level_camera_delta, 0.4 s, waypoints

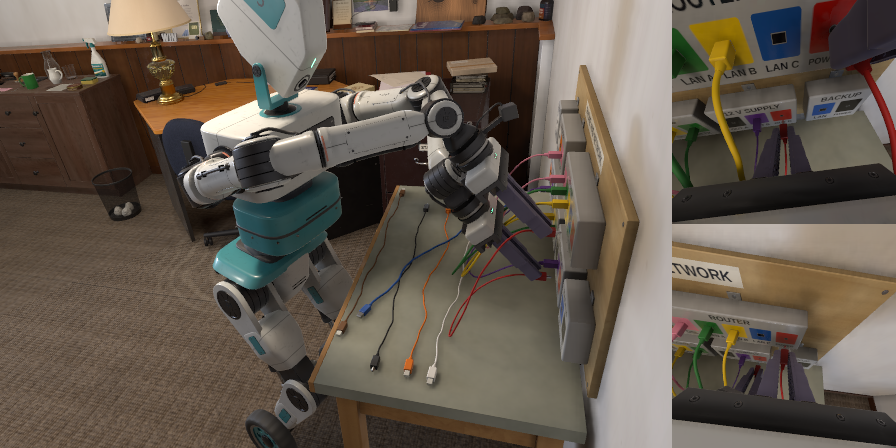R 303 486 731, 64 75 -20, -31 0 -95, 14. L 321 630 794, 64 74 -21, -31 0 -95, 14. Base. Camera 769, -6 52 85, 99 11 0

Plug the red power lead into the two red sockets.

R506502498500500499486 L506506498500499500486 B500500500
